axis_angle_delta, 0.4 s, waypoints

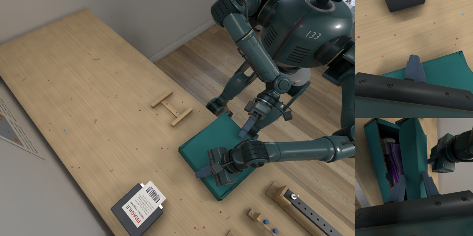R 486 130 110, 82 16 -54, 53 10 84, 37. L 688 131 61, 53 -31 -79, -51 -86 -1, 0. Base. Camera 860 159 710, -35 -33 -88, -75 66 5

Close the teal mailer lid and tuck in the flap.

right position: -0.2 0.1 -1.9; rotation: -0.19 0.98 0.00 14.8; gripper: 3.6
left position: -0.2 0.1 -1.0; rotation: 0.49 0.86 -0.14 1.1
base: 0.0 0.0 0.0
